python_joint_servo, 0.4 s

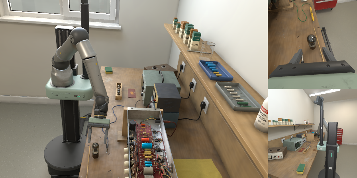R joints -35 44 6 112 -109 35 -35, 558 290 75, 70 -6 -71, -9 -100 0, 72. Torso joints 527. Base. Camera 1453 372 906, -87 8 -49, 5 100 8
arm.servo_j([-0.608, 0.765, 0.109, 1.958, -1.903, 0.613, -0.616])
arm.gripper.move(0.072)
torso.move(0.527)
base.move(0.000, 0.000, 0.000)

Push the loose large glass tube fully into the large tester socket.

arm.servo_j([-0.571, 0.847, 0.086, 1.845, -1.925, 0.568, -0.649])
